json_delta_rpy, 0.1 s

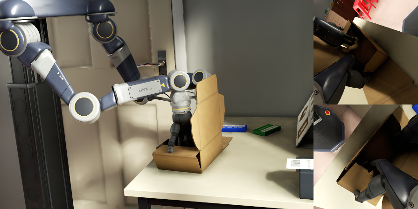R 499 -6 53, 14 -61 -78, -8 78 -62, 70, tips 24 7 122, 23 91 126, 7 92 125, -9 38 56, -22 39 60. L 498 219 24, 25 15 -96, -5 99 14, 1, tips 16 -40 124, 22 -58 128, 2 -53 124, -11 -44 66, -22 -39 60. Base. Camera 1124 -1116 498, -52 83 -21, 86 51 -7

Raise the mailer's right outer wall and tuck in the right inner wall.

{"right": {"position": {"x": 1.6, "y": -0.9, "z": -1.1}, "grip": 0.89, "ring": {"ring_x": -0.6, "ring_y": 0.7, "ring_z": 0.9}}, "left": {"position": {"x": 1.6, "y": -0.8, "z": -0.8}, "grip": 0.00}, "base": {"forward": 0.0, "left": 0.0, "turn_left": -0.1}}
